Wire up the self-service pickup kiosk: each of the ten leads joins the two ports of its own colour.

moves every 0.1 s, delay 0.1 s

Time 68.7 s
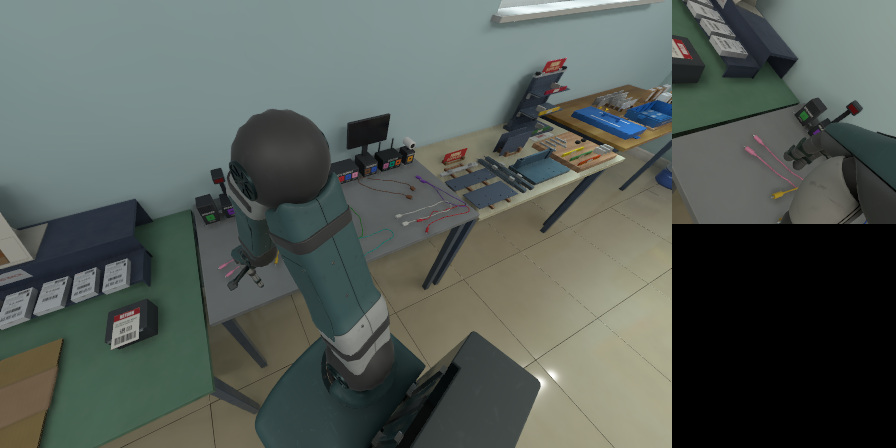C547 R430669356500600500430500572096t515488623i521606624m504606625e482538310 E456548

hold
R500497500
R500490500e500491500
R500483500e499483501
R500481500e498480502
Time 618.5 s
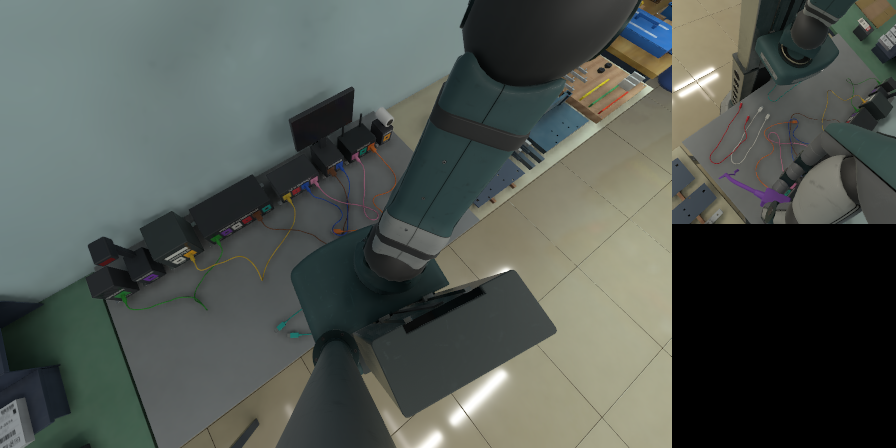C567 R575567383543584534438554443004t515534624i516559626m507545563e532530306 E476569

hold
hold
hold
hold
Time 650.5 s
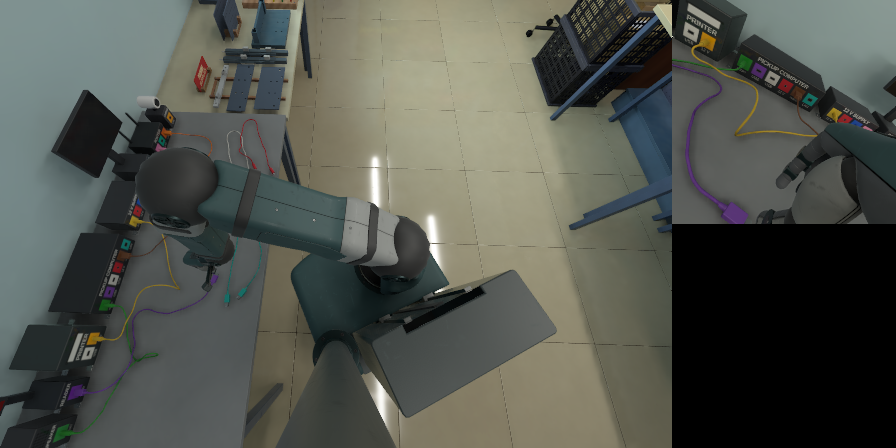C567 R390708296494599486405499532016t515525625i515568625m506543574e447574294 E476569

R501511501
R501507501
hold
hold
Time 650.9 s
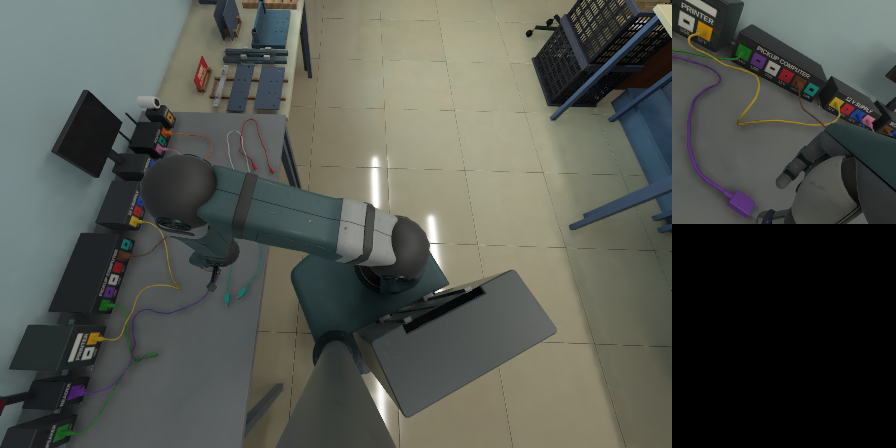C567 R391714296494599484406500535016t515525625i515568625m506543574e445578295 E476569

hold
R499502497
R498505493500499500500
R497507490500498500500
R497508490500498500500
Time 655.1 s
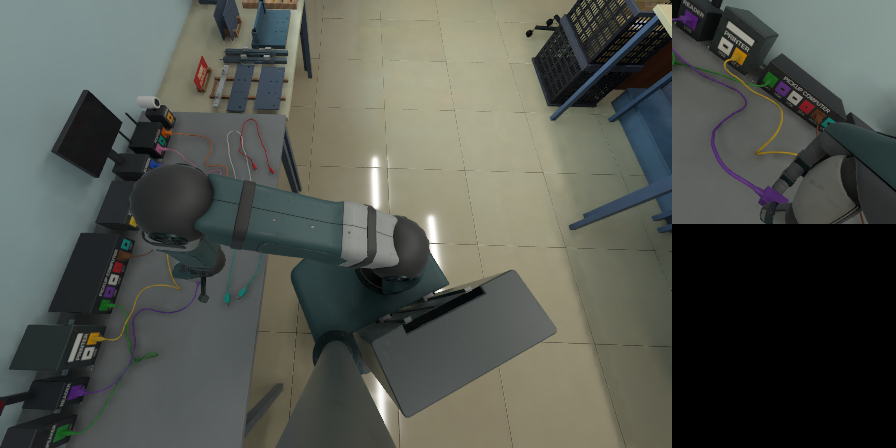C567 R385708288494600492401495516004t515533624i516559625m507545563e446574289 E476569

R490490493505492502500
R494494496503495501500
R494494496503496501500
R492491494504493502500
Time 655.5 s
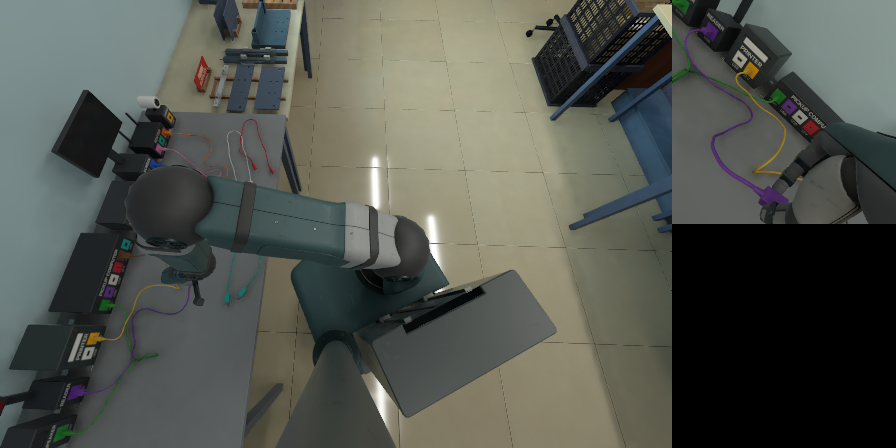C567 R380703285492600500400492502004t515533624i516559625m507545563e447572287 E476569

R487487491507490502500
R485485490509488502500
R486485490508488502500
R488487491507490503500
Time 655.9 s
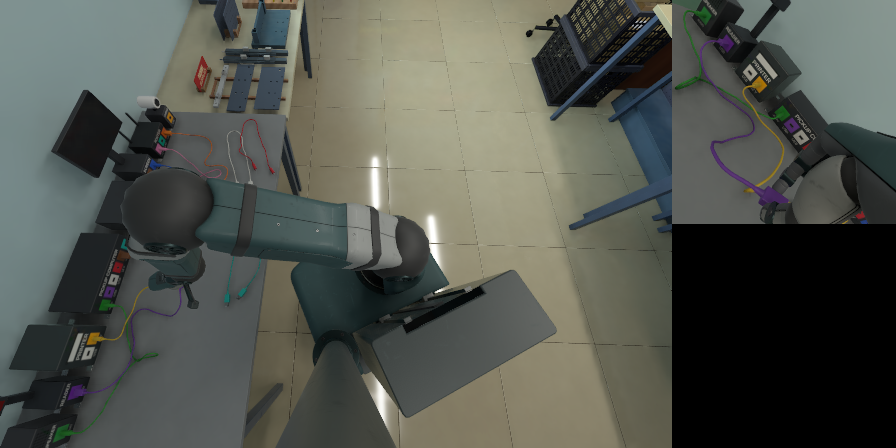C567 R374698282489599509401490487004t515533624i516559625m507545563e448570285 E476569

R491489492506492502500
R494492495504494502500
hold
R499499500
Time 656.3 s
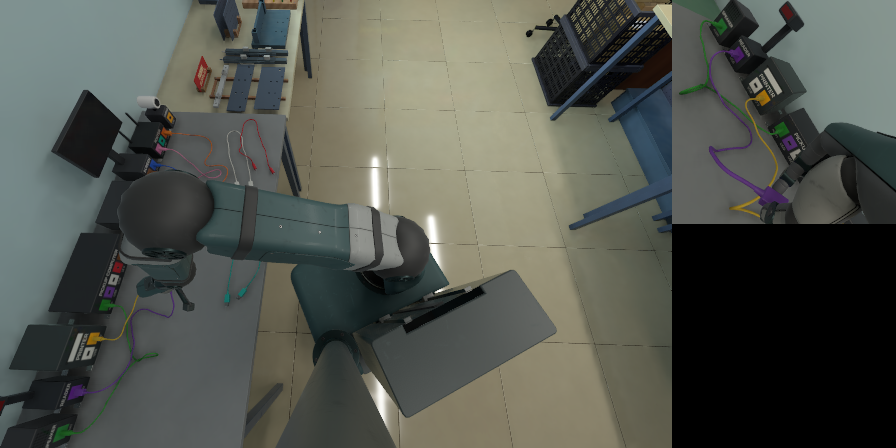C567 R371694280485598515403489477004t515533624i516559625m507545563e449568283 E476569

R500500500
hold
B503500501
B510500503
B522500507
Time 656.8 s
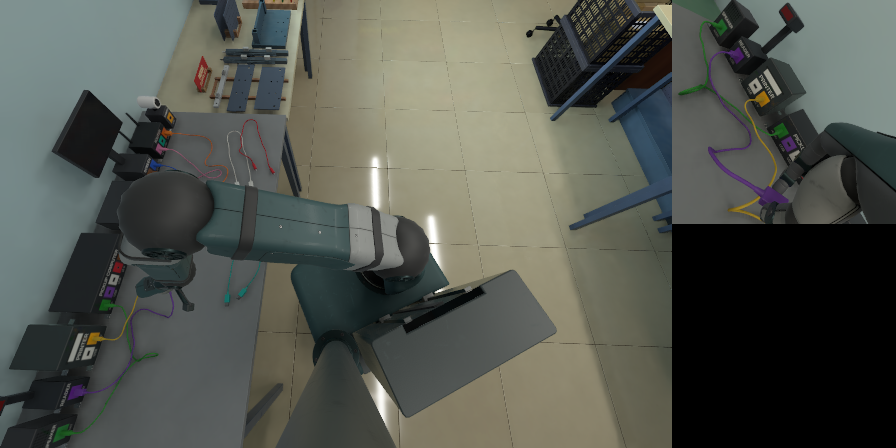C567 R371694280485598515403488477004t515533624i516559625m507545563e449568283 E476569

B534500510
B545500513
B554501516
Rt502510498 B562501519
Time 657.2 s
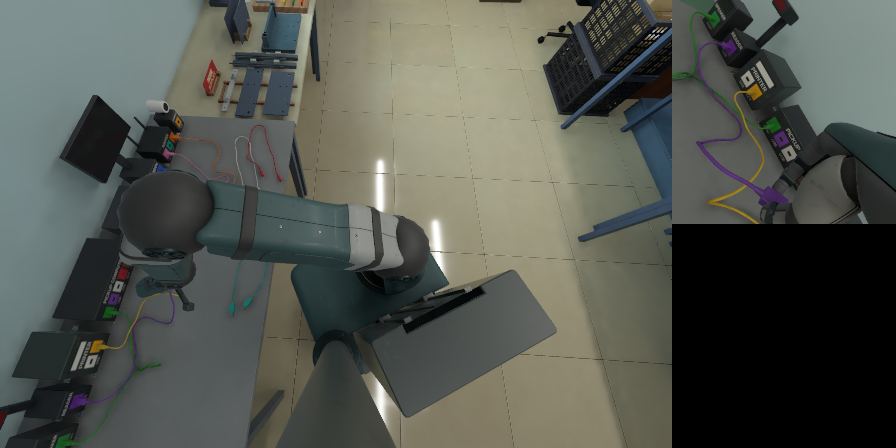C567 R371694280485598515403488477004t515533624i516559625m507545563e450568281 E476569

B567501520
B569501520
R500500499 B570501522
B568501522
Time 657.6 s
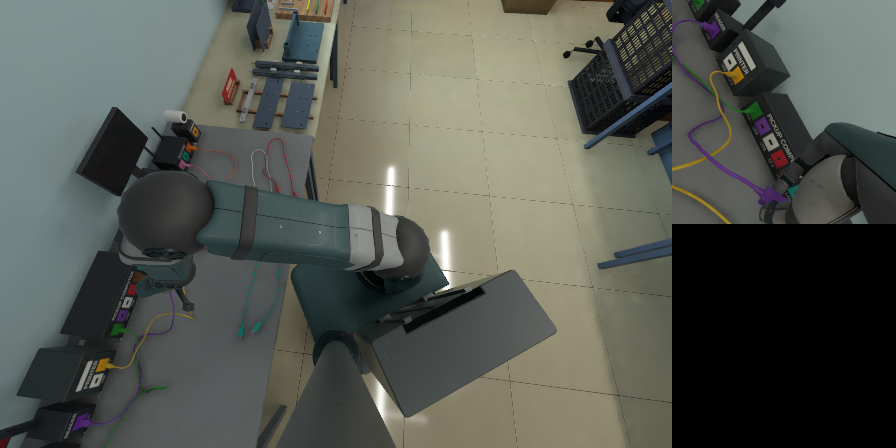C567 R371694279485598515403488477004t516533625i516559625m507545563e450568280 E476569

B565501521
B559501519
R501499500 B552501516
B542501513
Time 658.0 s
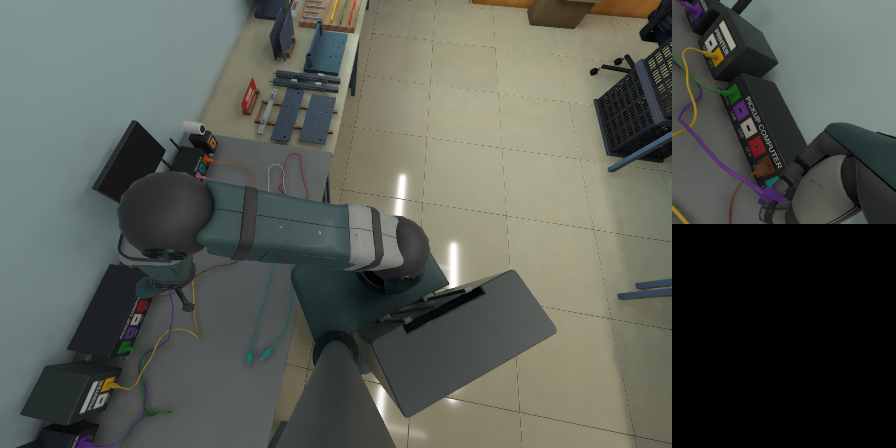C567 R371694279485598515403488477004t516533625i516559625m507545563e450568281 E476569

B531501509
B519500505
hold
hold
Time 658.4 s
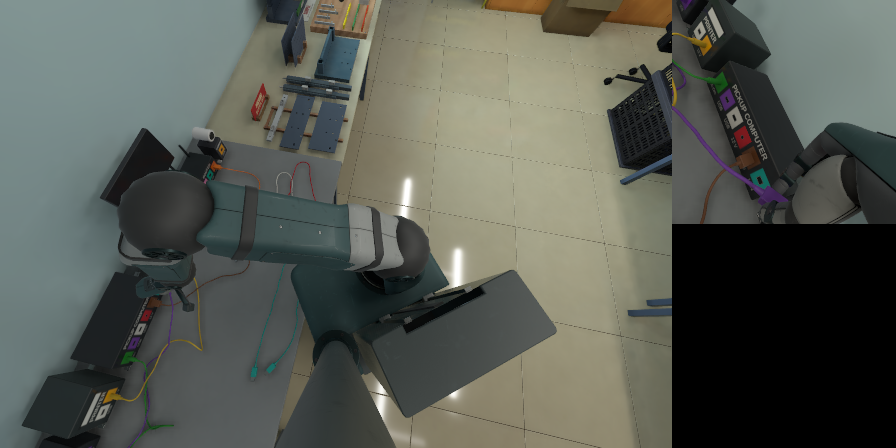C567 R371694279485598515403488477004t516533625i516559625m507545563e449568282 E476569

R500500500
hold
hold
hold
